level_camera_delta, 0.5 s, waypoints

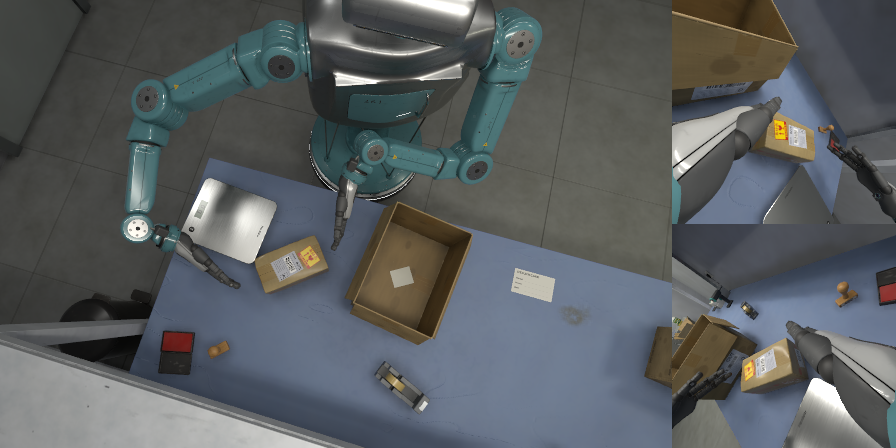R -255 967 154, 90 28 34, 16 53 -84, 30, tips 55 104 74, 27 143 97, 4 153 102. L -68 958 228, -93 20 -31, -36 -56 75, 29, tips 55 -104 74, 27 -143 97, 5 -153 102. Camera 1128, -1 98 21, 100 1 0

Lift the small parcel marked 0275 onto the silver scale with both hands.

R518541515507499492501t500500500i500501500 L491548497500500500499t500500500i500500500m500500500
